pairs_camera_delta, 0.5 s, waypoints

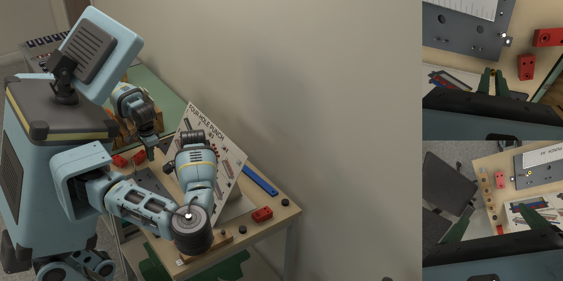R -42 170 1508, 4 80 60, -52 -50 70, 110. L -246 66 1939, 4 80 60, -52 -50 69, 13. Base. Camera 1280, -4 -80 -60

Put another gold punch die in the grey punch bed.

R: position x=+0 y=+0 z=+0 | L: position x=+39 y=+107 z=-155 rotation rx=-0.2 ry=+0.1 rz=+0.0 grip=-13 | base forward=+0 left=+0 turn_left=+0.0
